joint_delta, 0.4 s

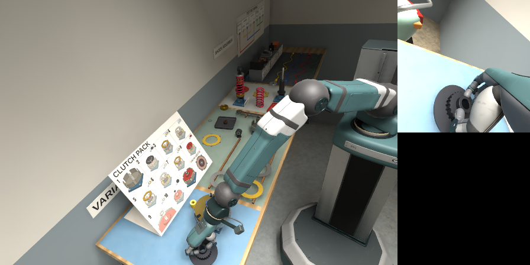R joints 25 64 75 4 0, 697 -286 18, 0 0 -100, 90 -43 0, 14, tips 17 26 107, 17 66 108, 6 44 67. Torso joints 667. Base. Camera 947 62 809, -55 -60 -59, -66 74 -13

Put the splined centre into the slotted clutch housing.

R500489506505500486t501512495i502488495m500501497 B500500500
